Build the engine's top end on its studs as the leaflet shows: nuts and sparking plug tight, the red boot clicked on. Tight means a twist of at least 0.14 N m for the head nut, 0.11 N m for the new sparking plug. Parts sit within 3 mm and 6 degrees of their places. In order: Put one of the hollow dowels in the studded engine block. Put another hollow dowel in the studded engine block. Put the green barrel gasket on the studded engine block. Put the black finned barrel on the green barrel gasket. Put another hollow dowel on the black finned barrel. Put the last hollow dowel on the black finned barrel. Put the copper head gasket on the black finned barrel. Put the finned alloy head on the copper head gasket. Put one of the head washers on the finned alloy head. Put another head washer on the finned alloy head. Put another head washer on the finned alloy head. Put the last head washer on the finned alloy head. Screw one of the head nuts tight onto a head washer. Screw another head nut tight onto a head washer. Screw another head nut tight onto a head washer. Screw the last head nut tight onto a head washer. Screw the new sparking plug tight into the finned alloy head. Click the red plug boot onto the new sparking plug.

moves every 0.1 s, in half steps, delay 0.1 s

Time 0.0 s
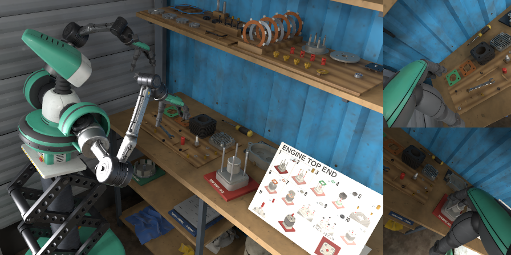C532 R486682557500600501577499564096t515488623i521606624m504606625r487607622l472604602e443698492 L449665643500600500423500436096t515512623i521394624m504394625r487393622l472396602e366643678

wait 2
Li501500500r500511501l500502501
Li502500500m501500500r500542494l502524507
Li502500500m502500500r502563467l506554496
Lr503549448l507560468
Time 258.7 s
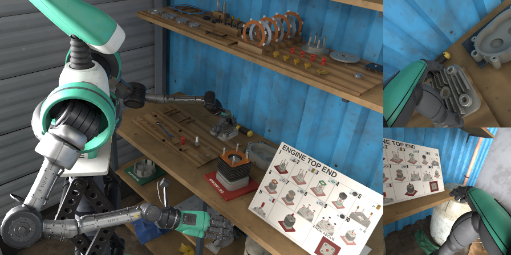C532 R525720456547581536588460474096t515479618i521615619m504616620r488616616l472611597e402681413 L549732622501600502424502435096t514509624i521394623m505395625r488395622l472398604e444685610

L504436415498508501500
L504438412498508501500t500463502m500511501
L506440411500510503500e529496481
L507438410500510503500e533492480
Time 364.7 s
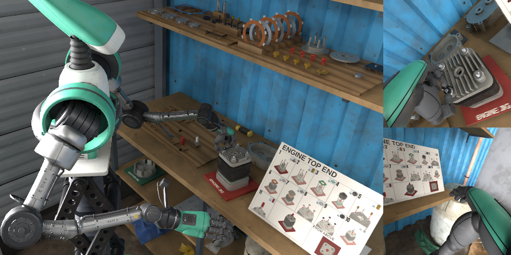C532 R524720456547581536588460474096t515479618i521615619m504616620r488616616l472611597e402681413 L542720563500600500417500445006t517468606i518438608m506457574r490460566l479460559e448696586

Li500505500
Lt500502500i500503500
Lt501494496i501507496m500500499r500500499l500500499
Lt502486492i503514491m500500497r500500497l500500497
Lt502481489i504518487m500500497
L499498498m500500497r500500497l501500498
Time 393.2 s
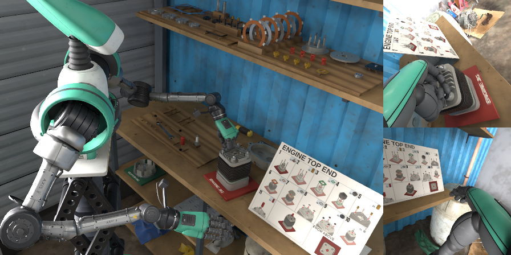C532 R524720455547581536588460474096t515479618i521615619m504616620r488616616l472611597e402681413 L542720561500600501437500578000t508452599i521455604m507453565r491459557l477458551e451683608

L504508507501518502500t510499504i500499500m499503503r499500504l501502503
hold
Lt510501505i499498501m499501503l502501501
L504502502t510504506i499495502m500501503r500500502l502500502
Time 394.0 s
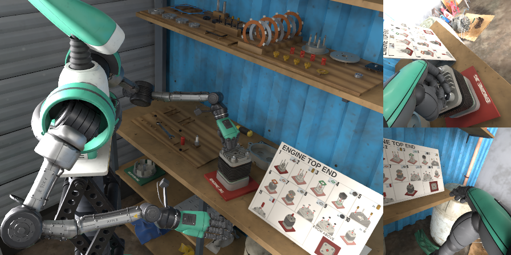C532 R524720456547581536588460474096t515479618i521615619m504616620r488616616l472611597e402681413 L542719560501600501444500583000t507452602i520453607m507457569r490460565l478461559e453682608

Lm499500505
L501500502r500500501
Li499496501
Lm499499505
hold
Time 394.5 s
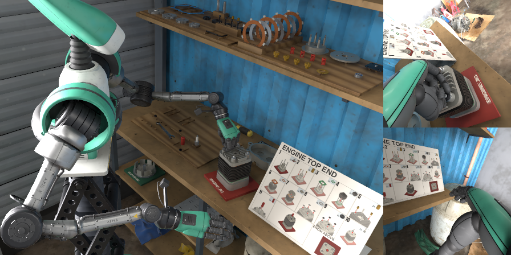C532 R524720456547581536588460474096t515479618i521615619m504616620r488616616l472611597e402681413 L543719560501600501444499583000t507452603i520452607m507457570r490460566l478461560e453682608

L500500500
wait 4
Lt509505503i499496500
Lt508509503i498492500
Lt508514504i498487500
Lt507516503i498485500
Lt510519505
Lt512521506
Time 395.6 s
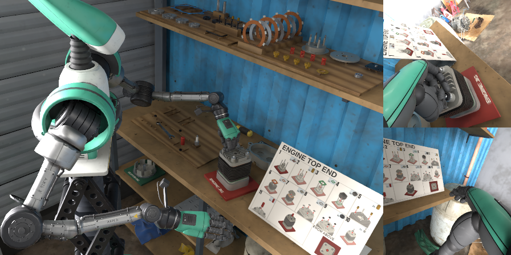C532 R524720456547581536588460474096t515479618i521615619m504616620r488616616l472611597e402681413 L543719560500600501444499583000t507455602i520451606m507456570r490460566l478461560e453682608

Lt510517504m500502500
Lt507511502
Lt501501501
Lt497494500
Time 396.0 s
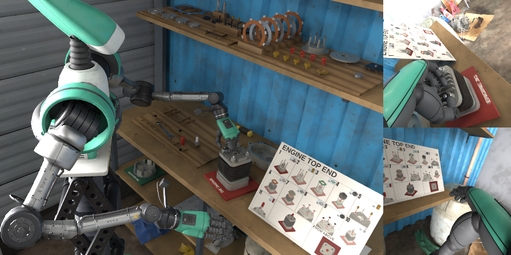C532 R524720456547581536588460474096t515479618i521615619m504616620r488616616l472611597e402681413 L542719560500600501444499583016t522478607i518437607m506456575r490460566l479461560e453682608

Lt496493499
hold
hold
L500500503500484500500i500502499m500500499
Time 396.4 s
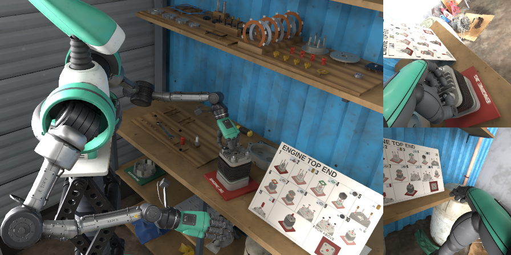C532 R524720456547581536588460474096t515479618i521615619m504616620r488616616l472611597e402681413 L543719560500600501444499583009t518471606i518436607m506457575r490460566l479461560e453682608

L500502506500466500500t500498499i501504499m500500497r500500497l500500498
L498502507500448500500t500496498i501505498l501500497
L498498504499434498500t499501501i499498501m500500501r500500501l500500501
L498494501499426498500t500502501r500500502l500500502
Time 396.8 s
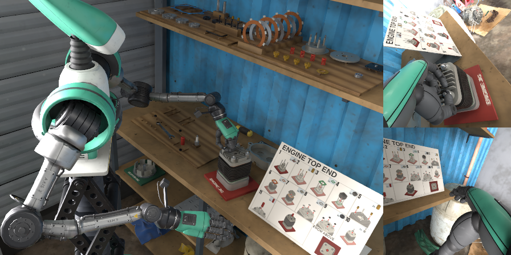C532 R525720456547581536588460474096t515479618i521615619m504616620r488616616l472611597e402681413 L543720561500600501427499568005t518468605i519440606m506457572r490460564l479461558e449684609

L498494501502424499500
L500496503502424499500
L500498503502424499500
L500498503500424500500
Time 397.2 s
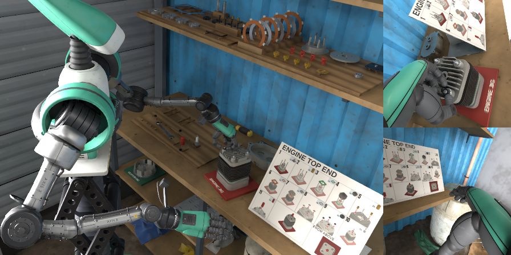C532 R524720456547581536588460474096t515479618i521615619m504616620r488616616l472611597e402681413 L542719562500600500401500514009t518470606i518436608m506457574r490460566l478461560e445690603

L498502501500424500500
L500504503502424499500
L500504503502424499500
L500504503502422499500
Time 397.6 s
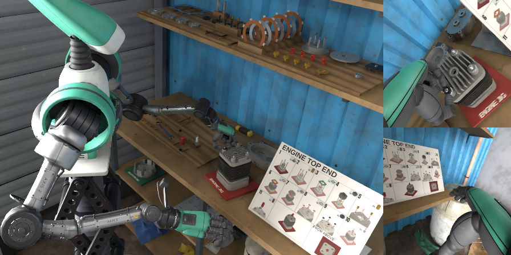C532 R524720456547581536588460474096t515479618i521615619m504616620r488616616l472611597e402681413 L542719563500600499408500460009t518470606i518436608m506457574r490460566l478461560e447694592

L498504501501426502500e534496447
L498502501501440502500e537486469
L498502501503456500500
L498502501501476502500
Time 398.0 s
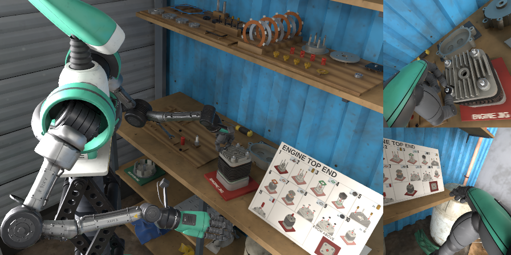C532 R524720456547581536588460474096t515479618i521615619m504616620r488616616l472611597e402681413 L542720564501600499435499424009t518470606i518436608m506457574r490460566l478461560e452693585

L500500500
hold
hold
L500500497502500499500t499497500i500502500
